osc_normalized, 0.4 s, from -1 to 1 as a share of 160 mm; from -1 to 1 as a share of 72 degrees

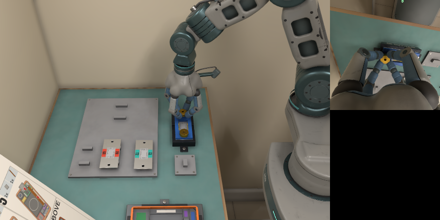R 376 -282 52, 0 0 -100, 58 81 0, 20, tips 0 -19 157, 20 0 157, 0 20 158, -19 0 157. Base. Camera 429 484 761, 0 -74 -68, -100 0 -1

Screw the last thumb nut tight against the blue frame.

[-0.001, -0.001, 0.000, -0.001, 0.000, -0.648, 0.93, 0.000, 0.000, 0.000, 0.000, 0.000, 0.000, 0.000, 0.000, 0.000, 0.000, 0.000, 0.000, 0.000, 0.000, 0.000]
